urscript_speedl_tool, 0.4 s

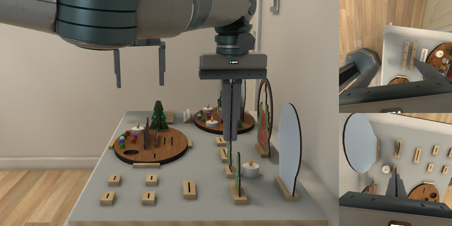R 122 239 764, 0 100 0, -100 0 2, 3. L -97 207 1226, 0 100 0, 97 0 24, 128. Camera 343, 0 24 97, 100 2 0

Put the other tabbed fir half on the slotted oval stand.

speedl(in_tool([-0.084, 0.172, -0.042, 0.00, 0.00, 0.00]), a=5) # right
rq_move(254) # right
speedl(in_tool([0.000, 0.000, 0.000, 0.00, 0.00, 0.00]), a=5) # left
rq_move(1) # left
